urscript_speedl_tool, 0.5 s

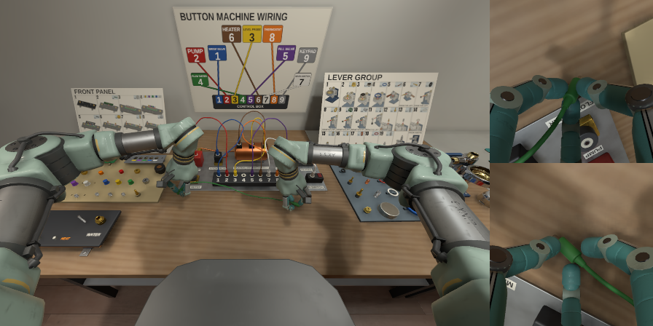R 181 532 365, 29 95 -4, -94 30 16, 22, tips 0 -20 146, 16 10 146, -16 9 146. L -226 483 383, -29 96 -3, -95 -29 -12, 9, tips 0 14 144, 10 -6 144, -10 -6 144. Base. Head 0 42. Camera 549, 0 68 73, 100 0 0

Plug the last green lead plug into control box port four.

speedl(in_tool([-0.001, -0.001, -0.001, 0.00, 0.00, 0.00]), a=5) # right
rq_move(253) # right
set_thumb([0.000, 0.011, -0.004]) # right
set_index([-0.012, -0.006, -0.006]) # right
set_middle([0.013, -0.007, -0.006]) # right
speedl(in_tool([0.000, 0.000, 0.000, 0.00, 0.00, 0.00]), a=5) # left
rq_move(255) # left
set_thumb([0.000, 0.000, 0.000]) # left
set_index([-0.002, -0.001, 0.000]) # left
set_middle([0.002, 0.001, 0.000]) # left
set_base([0.000, 0.000, 0.000])
set_head([0.00, 0.00])
